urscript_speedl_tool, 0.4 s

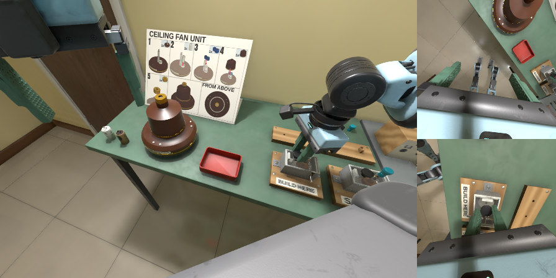R 254 350 255, 0 100 0, -4 0 100, 24. L -161 130 181, 0 100 0, 95 0 30, 110. Base. Camera 440, 0 75 66, 100 0 0

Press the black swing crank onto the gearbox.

speedl(in_tool([0.001, 0.000, 0.020, 0.00, 0.00, 0.00]), a=5) # right
rq_move(255) # right
speedl(in_tool([0.000, 0.000, 0.000, 0.00, 0.00, 0.00]), a=5) # left
rq_move(0) # left
set_base([0.000, 0.000, 0.000])
